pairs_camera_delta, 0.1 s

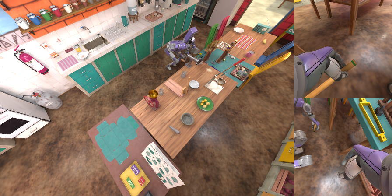R 758 -844 1981, -45 30 84, 86 40 32, 14, tips 15 26 124, 15 68 125, 6 44 74, -10 40 66. L 1105 -940 2557, -43 25 87, -20 -96 18, 14, tips 15 -32 124, 21 -61 125, 4 -61 125, -13 -59 121. Base. Camera 2131, -5 -46 -89

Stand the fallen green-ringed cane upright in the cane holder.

R: position x=+0 y=+0 z=+0 | L: position x=+18 y=-8 z=-31 rotation rx=-4.0 ry=-13.3 rz=-6.9 grip=-14 thumb thumb_x=-1 thumb_y=-19 thumb_z=-6 index index_x=+0 index_y=+11 index_z=-4 middle middle_x=+0 middle_y=+6 middle_z=-2 ring ring_x=+1 ring_y=+3 ring_z=-1
